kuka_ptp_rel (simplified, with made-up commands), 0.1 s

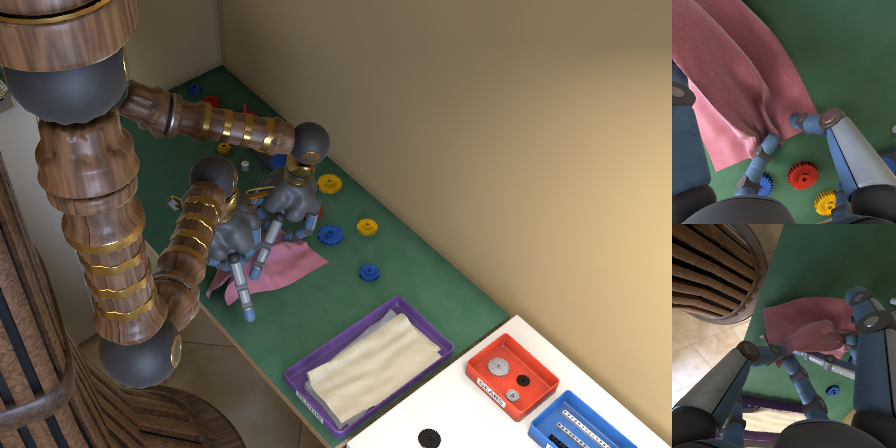R joints -77 -12 19 95 2 -76 63, 326 76 890, 10 11 -99, 99 -9 9, 0, tips 0 -9 177, 115 0 177, -1 10 177, -124 0 174. L joints 35 7 -54 66 2 -83 -25, 466 191 804, -20 13 -97, -72 66 24, 27, tips 0 24 179, 146 0 157, 0 -23 179, -145 0 158. Torso joints 723. Base. Camera 21 -1018 2297, 29 59 -75, 91 -41 3

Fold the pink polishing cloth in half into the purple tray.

R: PTP_REL {A1 0.00, A2 -0.35, A3 -0.17, A4 0.51, A5 0.13, A6 0.32, A7 0.03}
L: GRIP(32.8)
